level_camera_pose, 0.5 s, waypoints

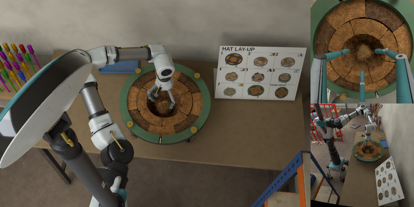R 8 1594 881, 0 100 0, -56 0 83, 94, tips 0 -54 200, 46 27 200, -46 27 200. Base. Camera 1748, -2 88 47, 100 2 0
R502898470500600500444500583094t500500500i500500500m500500500 B500500500

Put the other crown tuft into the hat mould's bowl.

R501871461500600500444500583110t500493500i508504500m493505500
